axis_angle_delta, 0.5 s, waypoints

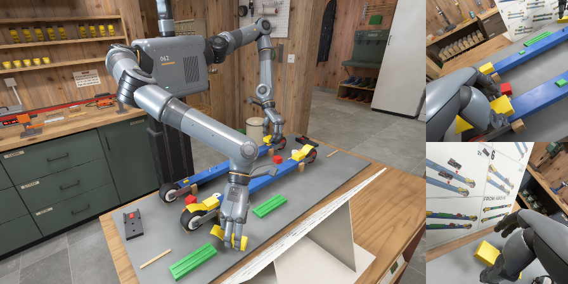R 657 -162 60, 0 0 -100, 51 -86 0, 76, tips 17 1 124, 28 93 125, 6 93 125, -13 40 67. L 361 298 98, -1 -24 -97, -100 2 0, 27, tips 16 -24 123, 25 -67 125, 6 -67 125, -14 -43 56. Base. Camera 1001 -462 576, -74 50 -45, 59 81 -6

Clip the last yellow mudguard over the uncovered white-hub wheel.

right position: 0.0 -0.2 -2.5; gripper: 4.8; thumb: 0.0 1.6 0.0; index: -0.1 -1.5 0.0; middle: 0.0 -1.6 0.0; ring: 0.0 0.0 0.0
left position: 0.2 -0.1 -1.0; rotation: 0.93 -0.10 0.35 2.9; gripper: 1.3; thumb: 0.5 -3.7 -1.5; index: -0.2 2.1 -0.7; middle: 0.0 2.0 -0.8; ring: 0.0 0.0 0.0
base: 0.0 0.0 0.0
